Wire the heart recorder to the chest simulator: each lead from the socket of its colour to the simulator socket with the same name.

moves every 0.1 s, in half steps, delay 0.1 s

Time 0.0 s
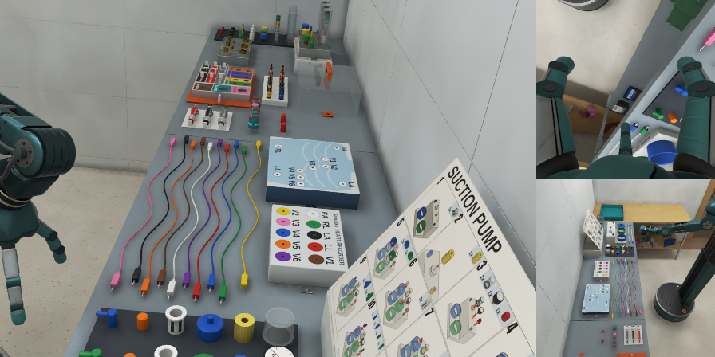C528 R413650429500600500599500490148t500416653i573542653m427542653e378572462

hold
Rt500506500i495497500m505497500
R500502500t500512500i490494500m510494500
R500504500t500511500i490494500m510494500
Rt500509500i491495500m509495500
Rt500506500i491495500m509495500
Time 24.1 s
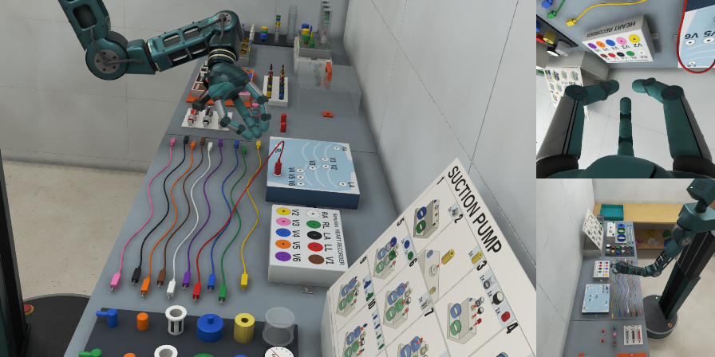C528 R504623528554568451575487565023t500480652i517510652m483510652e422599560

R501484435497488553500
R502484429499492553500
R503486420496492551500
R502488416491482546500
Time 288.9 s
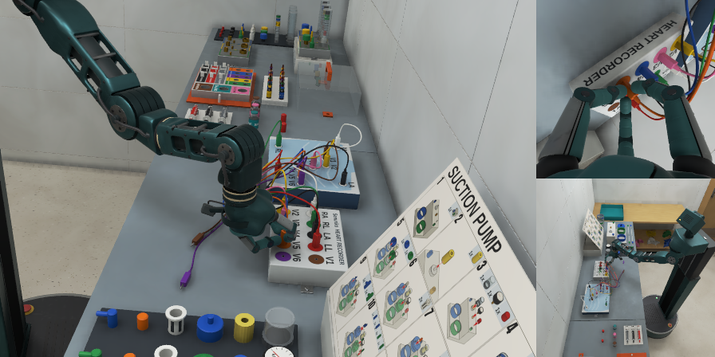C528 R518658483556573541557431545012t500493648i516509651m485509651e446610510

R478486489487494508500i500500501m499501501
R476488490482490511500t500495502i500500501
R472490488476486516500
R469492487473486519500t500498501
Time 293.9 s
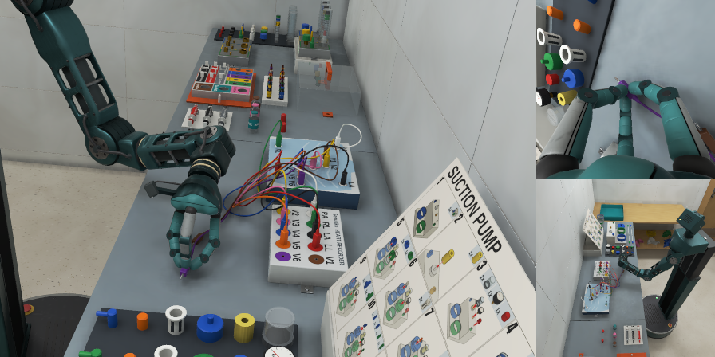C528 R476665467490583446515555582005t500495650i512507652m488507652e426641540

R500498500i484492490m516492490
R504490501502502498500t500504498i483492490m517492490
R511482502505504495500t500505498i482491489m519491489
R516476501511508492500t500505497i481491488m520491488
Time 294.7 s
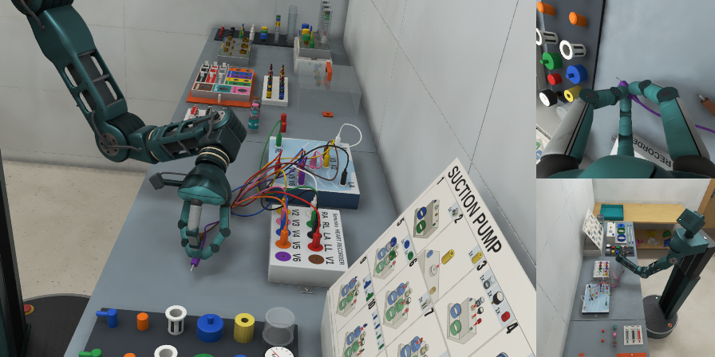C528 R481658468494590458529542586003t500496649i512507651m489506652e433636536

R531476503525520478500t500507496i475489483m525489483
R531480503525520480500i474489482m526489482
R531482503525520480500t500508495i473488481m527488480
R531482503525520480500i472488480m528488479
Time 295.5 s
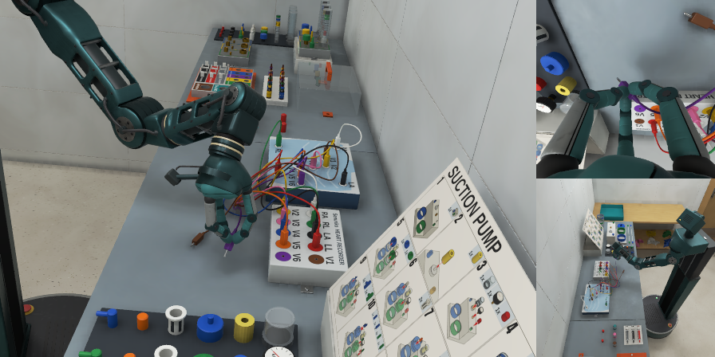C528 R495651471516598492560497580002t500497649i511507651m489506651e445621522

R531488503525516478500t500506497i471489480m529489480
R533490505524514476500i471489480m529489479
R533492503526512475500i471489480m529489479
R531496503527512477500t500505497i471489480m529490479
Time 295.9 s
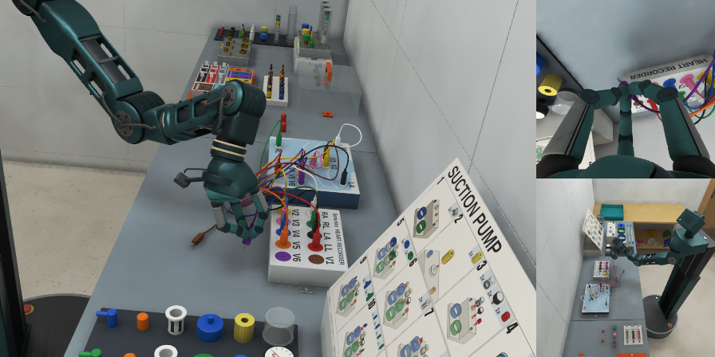C528 R503649472532594507566472569002t500497649i511507651m489506651e446615516

R529498503527516479500i471490480m529490479
R529500505525520482500i471490480m529490479
R527500504524524486500t500504498i471490480m529490479
R527502504524524486500i471490479m529490479
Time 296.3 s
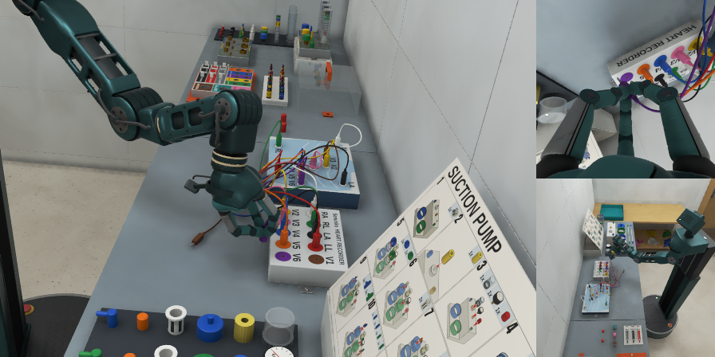C528 R509648473547586519569450553002t500497649i511507651m489506651e446611511

R525506504522524484500i471490479m529490479
R523512504520520485500t500503498i471490479m530490479
R521514505516514487500i471490479m530490478
R519516505509508492500i470490479m530490478
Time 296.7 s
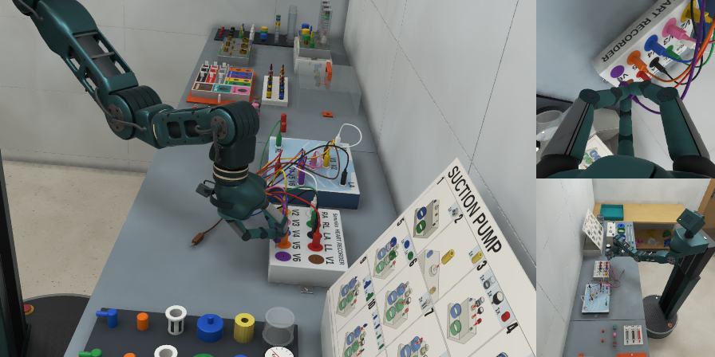C528 R515650474559577524570436533003t500497649i511507651m489506651e445610509

R515518506504504497500t500503499i470490479m530490478
R509514505i470490479m530490478
Ri470490479m530490478
R500500500500500498500i470490479m530491478
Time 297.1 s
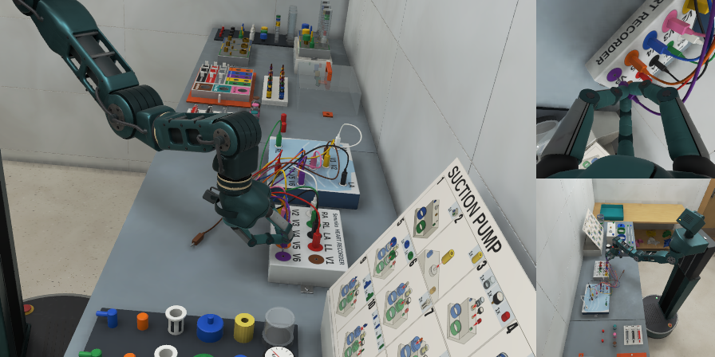C528 R518653475562575524569434529003t500497650i511506651m489506651e445609508

Ri470490479m530491478
Ri470490479m531491478
Ri470490479m531491478
R500506498502500498500i470491479m531491478
R500510498503500493500i469491478m531491478
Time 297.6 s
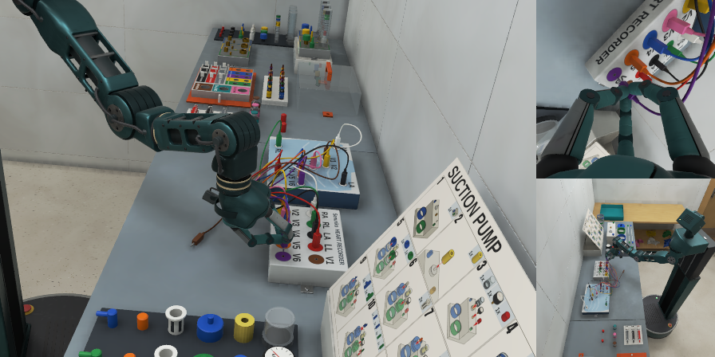C528 R518653475562574524569433529003t500497650i511507651m489506651e445610509

R500510498t500502499i469491478m531491478
R500508498i469491478m531491478
R500508500i469491478m531491478
R500508502i469491478m531491478
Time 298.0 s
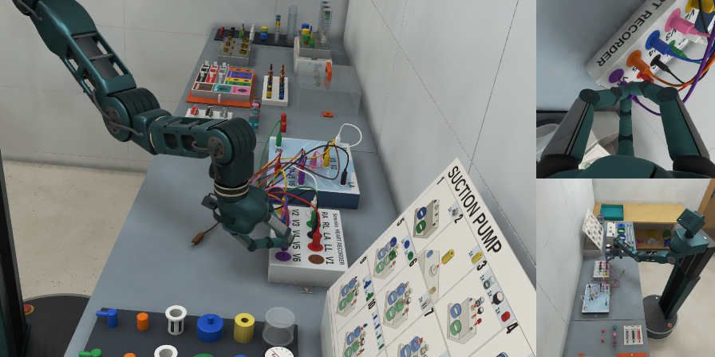C528 R518654474564572525567431528003t500497650i511506651m489506651e444611508

R500508502i469491478m531491478
R500508500i469491478m531491478
Ri469491478m531491478
R500506500i469491478m531491478
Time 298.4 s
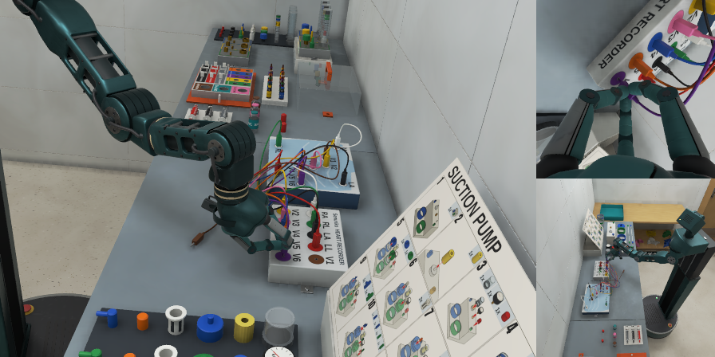C528 R518656474564572525567431528003t500497649i511506651m489506651e444611508

Ri469491478m531491478
Ri469491478m531491478
Ri469491478m531491478
R500508500i469491478m531491478
R500514502i469491478m531491478
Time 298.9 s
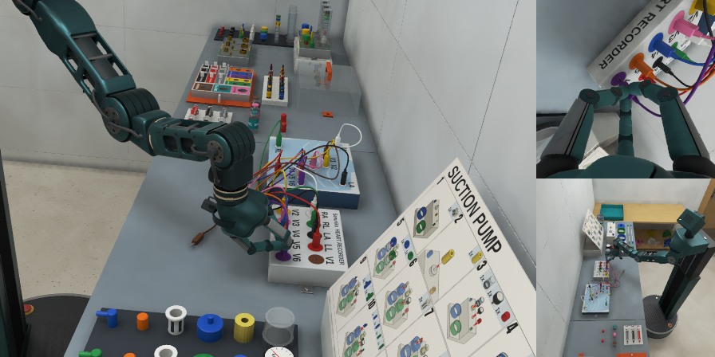C528 R518656474565572525566431528003t500497649i511506651m489506651e444611508

R502518502i469491478m531491478
R502518502i469491478m531491478
R502520502i469491478m531491478
R502524502i469491478m531491478
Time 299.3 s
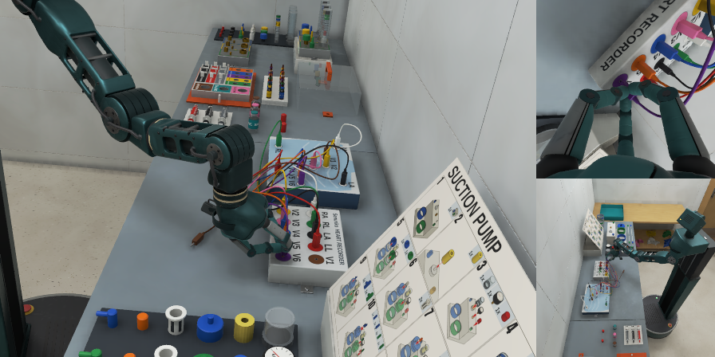C528 R518657474565572525566430528002t500497649i511506651m489506651e444611508

R505526503i469491479m531491478
R505530503i469491479m531491478
Rt500513491i476486484m524486483
hold
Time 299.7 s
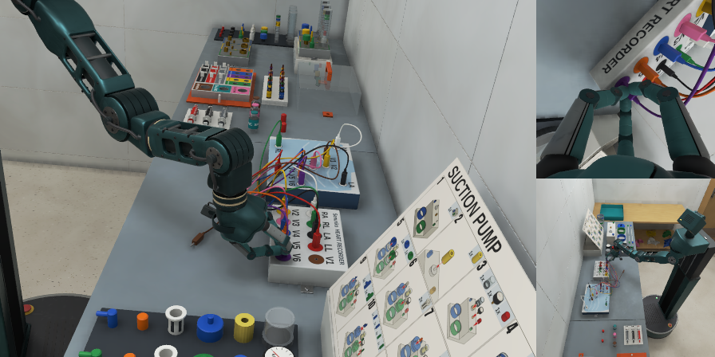C528 R518659474565572525566430529002t500497649i511507651m489506651e444611508

hold
R502516502t500511493i475486483
R502510502t500508495i481489488m519489488
R502504500t500502499i493496497m507496497
R500500500t500499500i501500500m499500500
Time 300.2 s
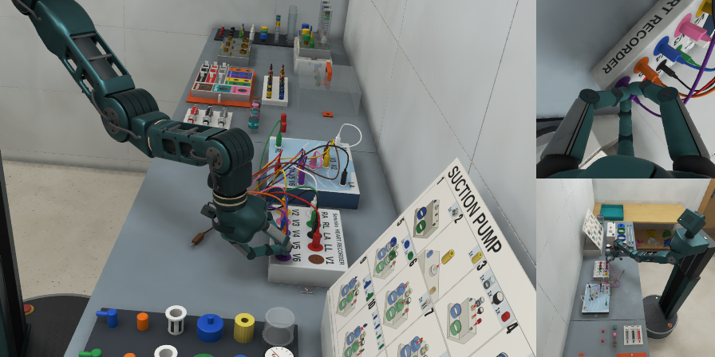C528 R518659474565572525566431528002t500499648i512507651m489506651e443611508

R500500500t500498500
Rt500497500i501501499m499501499
Rt500497500i501501499m499501499
R500496500t500496501i503502500m497502500
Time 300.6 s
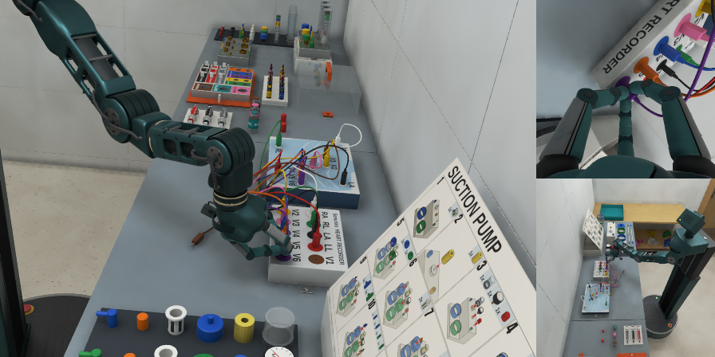C528 R518659474564572525567431528007t500496648i514508651m487508651e443612508

R496494499m497502500
R491492497t500495501
R483488495500504500500t500492502
R477482496500508500500t500491503i500500501m500500501
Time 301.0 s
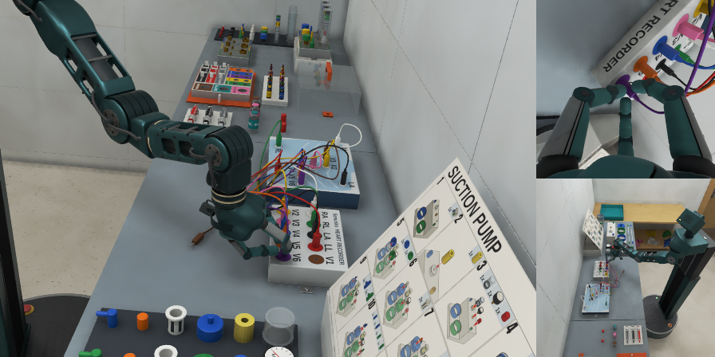C528 R517657474564572525567431528015t500491649i516510651m484509651e443612508

R475480498498516498500t500493503m500500501
R478482500497526496500t500495502m500500501
R476484504497532492500
R475484506494538487500
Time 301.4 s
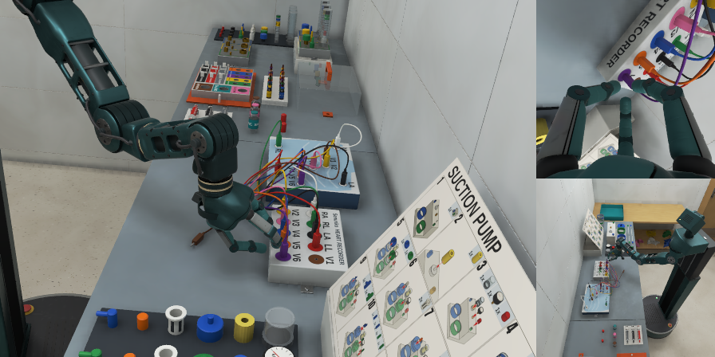C528 R512653473569571514569430519021t500482652i517510652m484510652e439618511

R473486510491544481500t500499500
R474488514492548477500
R476488516494550477500
R478490516497552480500
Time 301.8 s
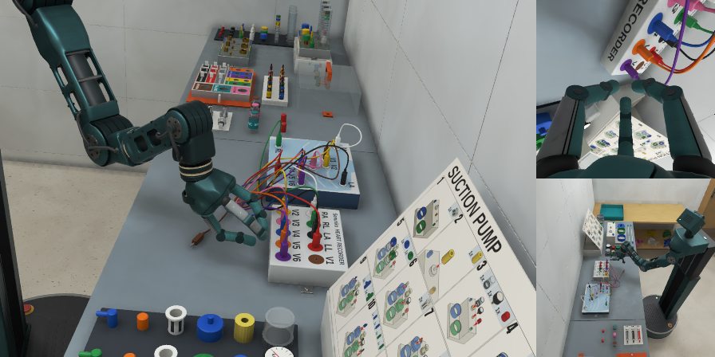C528 R506650474578561485562421501022t500481652i516510652m484510652e430631520

R478492516499554484500
R481494517504556485500
R483496519506556485500
R483496519506556487500
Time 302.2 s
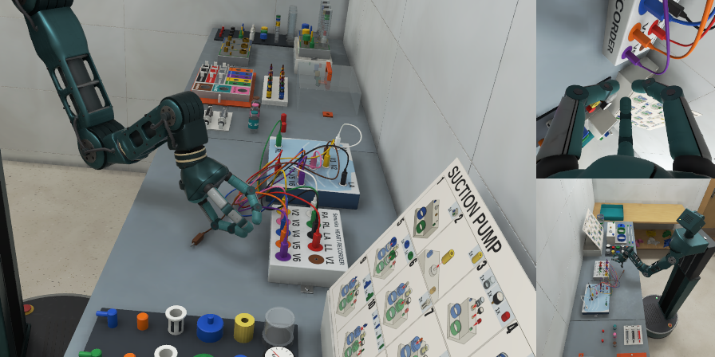C528 R502648477572552454548415479022t500481652i516510652m484510652e424639531

R483498519508554487500
R483498519510554486500
R483500519512554486500
R485500519512556486500
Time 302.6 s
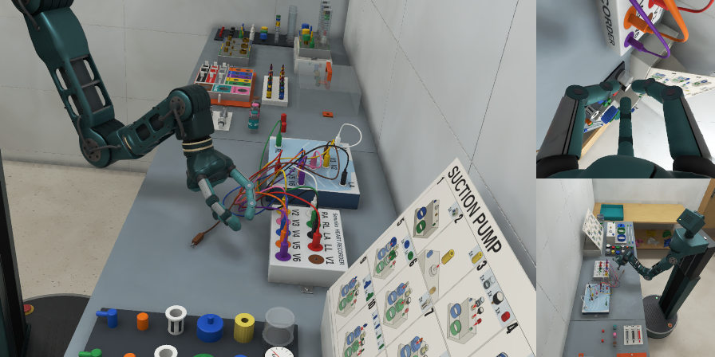C528 R498647481554549432526413458022t500481652i516510652m484510652e423642538

R485502519512556484500
R485502519514554484500
R485502519513552482500
R485504519511552482500
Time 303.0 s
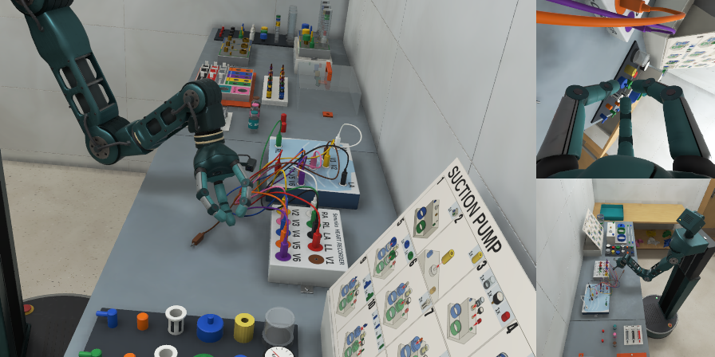C528 R494648484529551419496416445022t500481652i516510652m484510652e425641541

R485506519511552480500
R487506518510552476500
R487508518510552474500
R485510519510550474500
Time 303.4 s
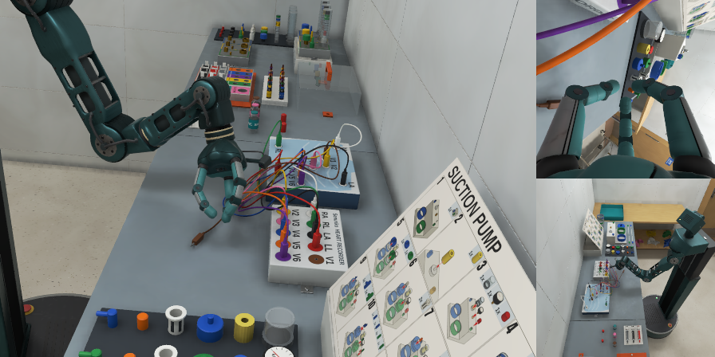C528 R490649488506555417462424447022t500481652i516510652m484510652e428641544

R485512519510550474500
R485512519512550474500
R485514517514548471500
R485516517514548471500
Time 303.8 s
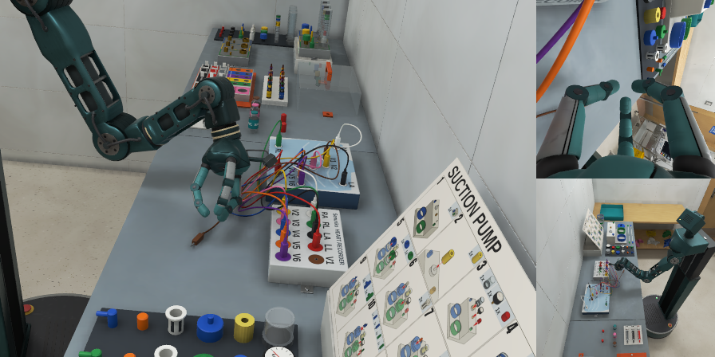C528 R486652492487562423432438461022t500481652i516510652m484510652e428641545

R483520517515548471500
R483522519515544471500
R483524517514540473500
R484526515513536478500
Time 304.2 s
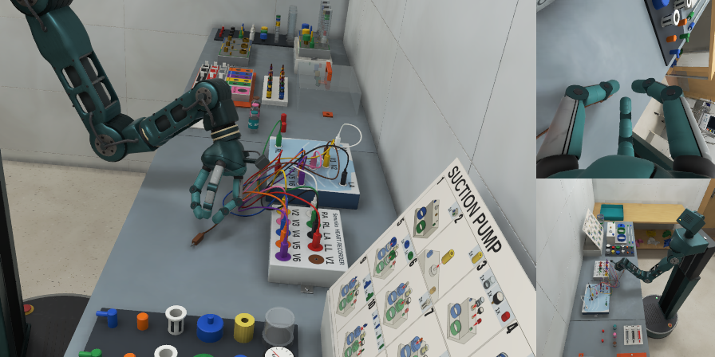C528 R482656497478574436411458482022t500481652i516510652m484510652e427642546

R486528512511528482500
R486532512508518487500
R487532510505510491500
R489530508
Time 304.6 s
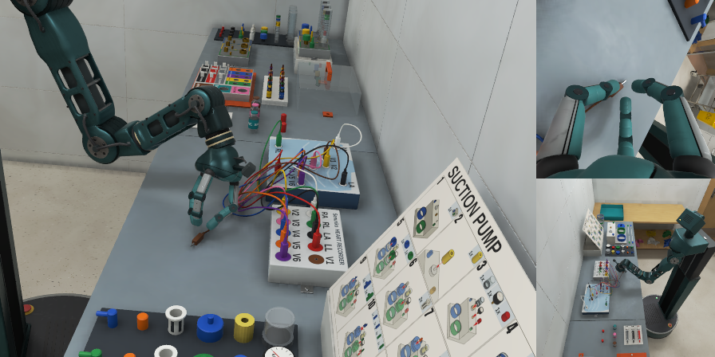C528 R479663500476581446405470497022t500481652i516510652m484510652e422644547

R495518505
hold
hold
R500500500
R500502500
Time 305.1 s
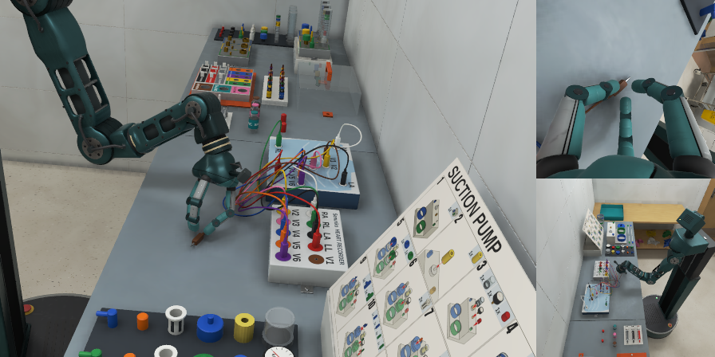C528 R478666500477581446404471498022t500481652i516510652m484510652e419645548

R500510500
R500518500500502500500
R500520500
R500520500t500502500i498499500m502499500
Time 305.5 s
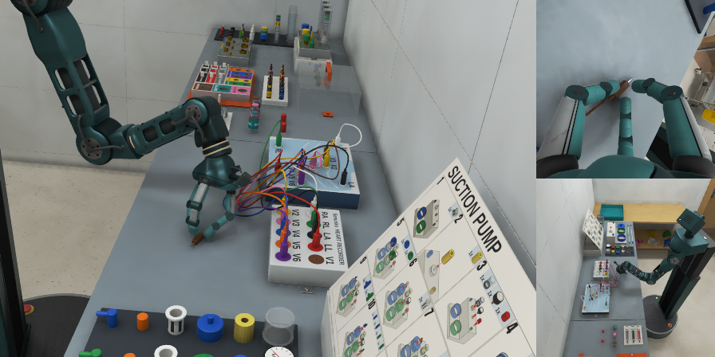C528 R478669500476581447404471498022t500481652i516510652m484510652e418645548

R500518500t500505500i496498500m504498500
R500514500i496498500m504497500
R498512500t500503501i496497500m504498500
Rt500498501i496497500m499501500
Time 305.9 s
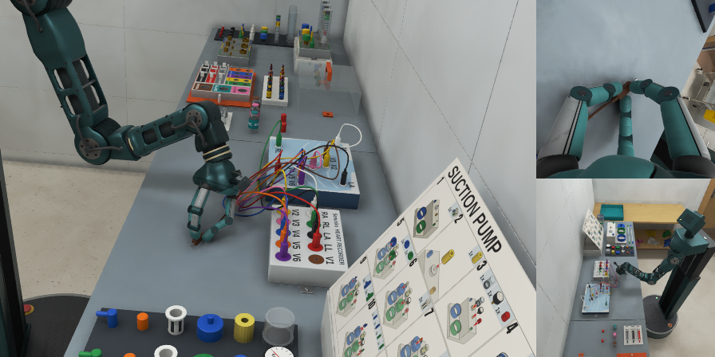C528 R479671500477581446404472498013t500486652i513508652m487508652e417646548

R496512499i496497500
R496514499i495497500
Rt500499501i499500500
Rt500504498i492496495m507496497
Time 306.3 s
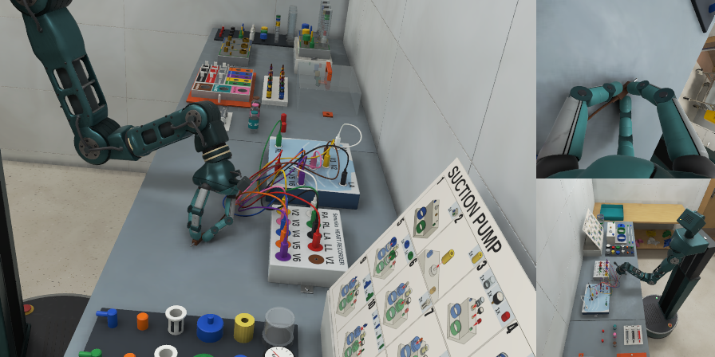C528 R479671500477581446404472498011t500486652i510506653m486508652e417646548

R498508498
R498500498
R498488500502502502500
R498476500t500505498i495497498
R498470500t500506498i499499500m508495496
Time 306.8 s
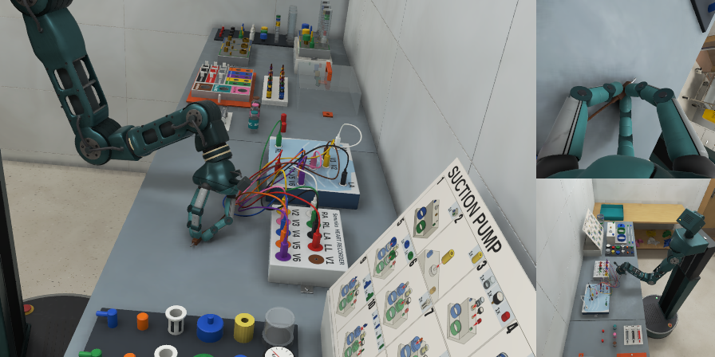C528 R479670500476581447404471499007t500486651i506503650m487507652e418646548

R500470500t500507497m509494495
R500480500t500508496i499499499m510493494
Ri498499499m510492494
Rt500509496i497498499m511491493
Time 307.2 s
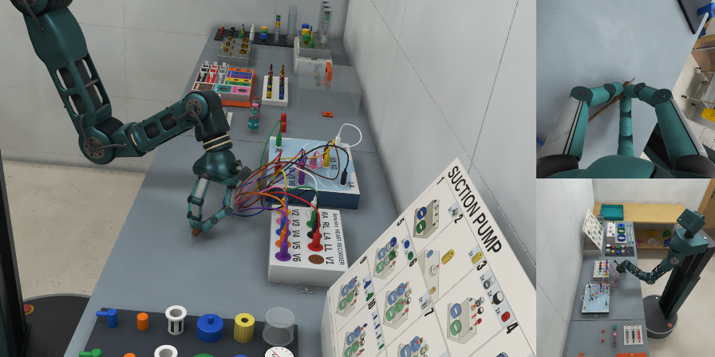C528 R478665500476581447404471499005t500487652i505503650m488507652e420645547

Rt500510495i496498498m512490492
R502498500t500511494m513490491
R506486497t499512494i495497497m514489490
R511472494m515488490
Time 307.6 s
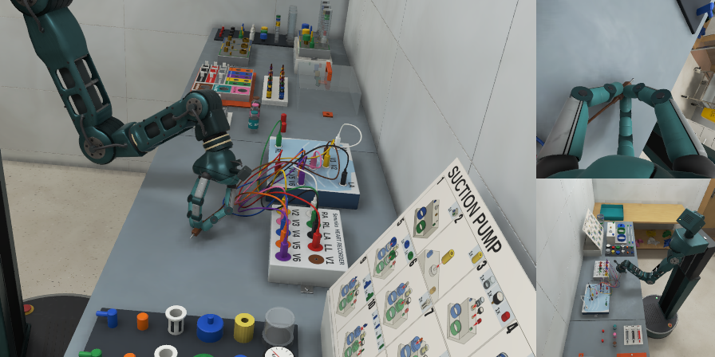C528 R478664500476581447404471499004t500487651i504502649m488507651e420644547

R520454489504500497500t499513493i494496496m516487489
R528440485505502495500t499514492i494496496m516486488
R537424480511506492500t499514492m516486488
R542414475514508488500t499514492i495497497m516485488
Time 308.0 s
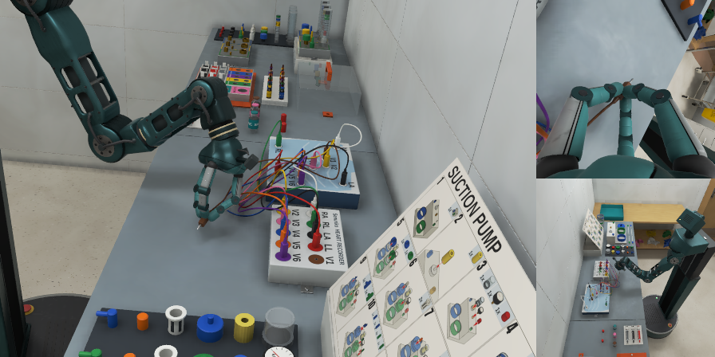C528 R483655498477583449404473499003t500487651i503502649m488507651e427641544

R550412469519510483500t499514492m516485487
R551416467523512480500t499514492m516485487
R549428466525512480500t499515492i496497498m516484487
R547444468527512477500t499515492i497498498m516484487
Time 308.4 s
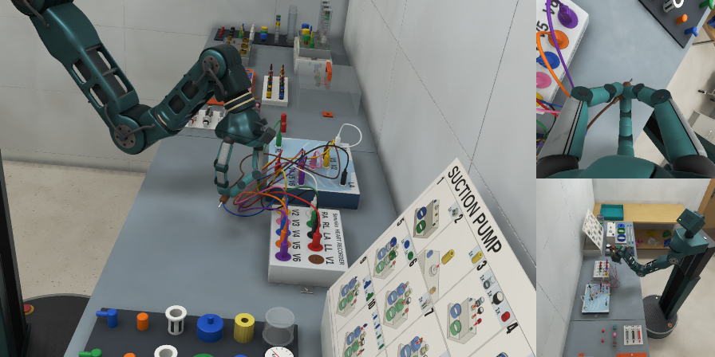C528 R493637493484591462401484503003t500487651i503502649m488507651e442629534

R545456468526514475500t499515491m516484487
R542464471526514475500t499516491i496497498m517483486
R540476471525514478500t499515491i498498499m516483487
R540484471525512478500t499515491m516483486
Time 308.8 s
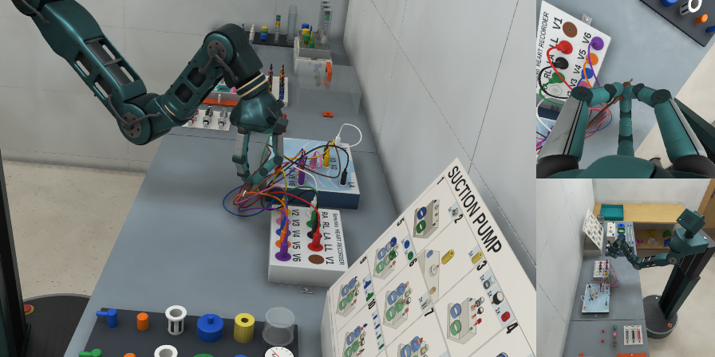C528 R503628486497598482401499511003t500487651i503502649m488507651e448618522

R540492473527512477500t499516491i499499500m516483486
R538498473526514475500t499518490i496498498m519481484
R536506474524514476500t498517490i498498499m518482485
R537512476524514476500t498519489i496497498m520480483
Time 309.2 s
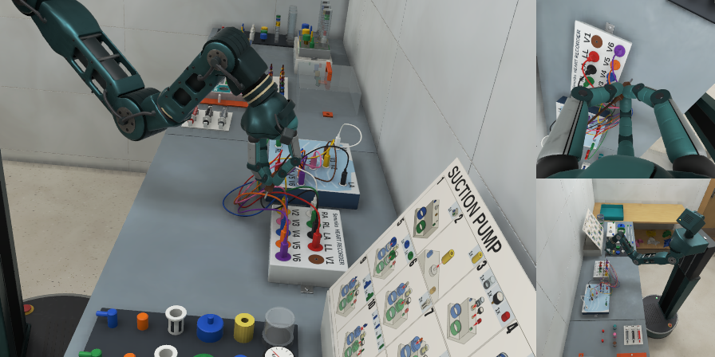C528 R512625481512599500403512522003t500488651i503502649m488507651e447613514

R539520477524514476500t498517490i499499500m518481485
R537528478525514478500t498519488i496498498m520480482
R537538480527512477500t498521487i494496497m522479480
R539548481524512476500t498522486i493496496m524478478
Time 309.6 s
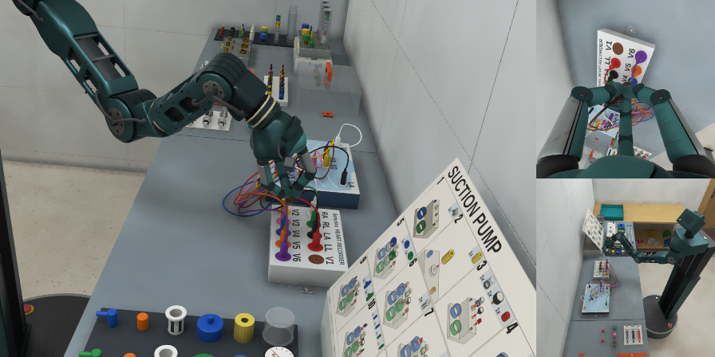C528 R521629476529594517409522535003t500488651i503502650m488507651e444612510

R540562483524514476500t498521487i494496496m523478479
R538570488523512478500t498520487m521478480
R534570494516510485500t498520487i495497496m521478480
R526564500509506490500t498520487i495497497m522478480
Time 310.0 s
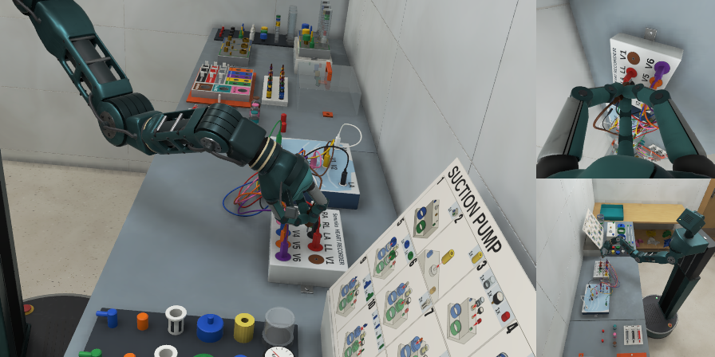C528 R530641473546584530417529548003t500488651i503502650m488507651e441614508

R519550505t498520487i496497497m521478480
R513536504t498518489i498498499m519479483
R507518503t498516491i498499499m516481485
Rt498514492i499499500m515483487
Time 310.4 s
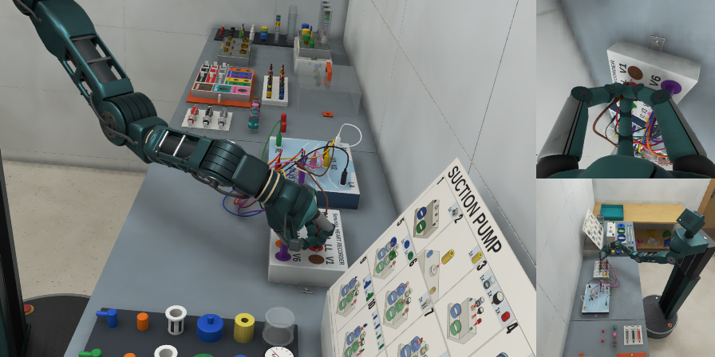C528 R534652474550580532419530551003t500488651i503502649m488507651e442613508

Rt498515492m517482486
Rt498516491m517482486
Rt498516491m517482486
R500502500500502500500t498516490m517482485
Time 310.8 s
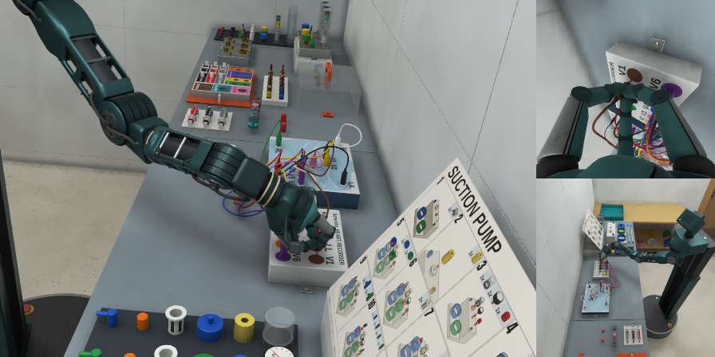C528 R534653474550580532419530551003t500488651i503502650m488507651e442613509

R500506498t498516491m517482486
R500508498t498516491m517482486
R500506498t498516491m517482486
R500506500t498516491m517482486
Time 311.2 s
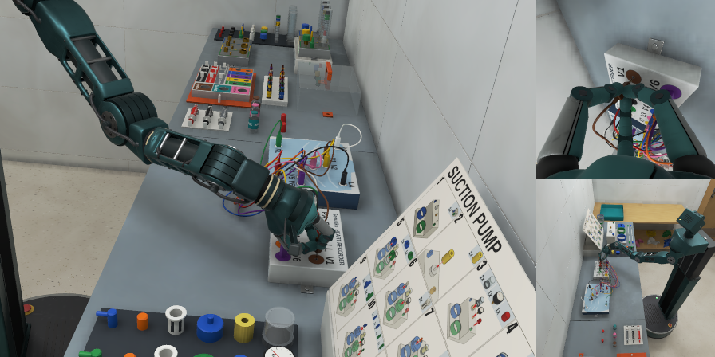C528 R534654474551580532420530552003t500488651i503502650m488507651e442613509

R500508500t498516491m517482486
R500508502t498516491m517482486
R500508500t498516491i499499499m517482486
Rt498516491m517482486
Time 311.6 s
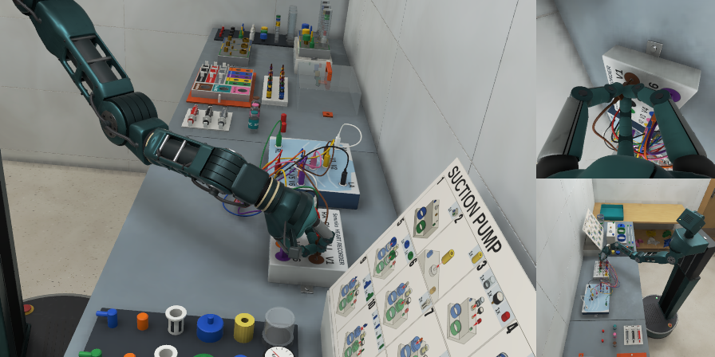C528 R534655473551580532420530552003t500488651i503502650m488507651e442613509

Rt498517490i498499499m518481484
R500504502498500500500t498519488i497498498m520480482
Rt498521487i495496497m523478480
Rt498521487i494496497m523478479
